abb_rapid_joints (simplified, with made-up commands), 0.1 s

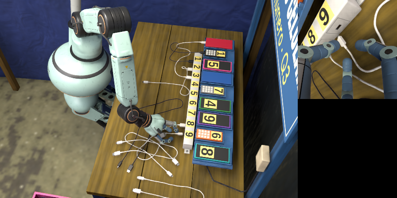R joints 73 47 104 -93 -50 -142, 278 -490 32, 70 -4 -71, -71 5 -71, 31, tips 0 -23 147, 20 12 147, -21 12 147. Torso joints 243. Base. Camera 81 -1226 1232, 8 61 -78, 99 -15 -1
MoveAbsJ [73.2,46.6,104.2,-93.3,-49.8,-142.1], v10, fine, tool0;
g_MoveTo 30.8;
Set_thumb [0.0,-22.8,146.6];
Set_index [20.2,11.7,146.9];
Set_middle [-20.9,12.0,146.7];
Set_torso [243.2];
Set_base [0.0,0.0,0.0];

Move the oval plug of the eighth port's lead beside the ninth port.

g_MoveTo 30.5;
Set_thumb [0.0,-23.3,146.8];
Set_index [20.8,11.9,146.3];
Set_middle [-19.6,11.7,146.8];
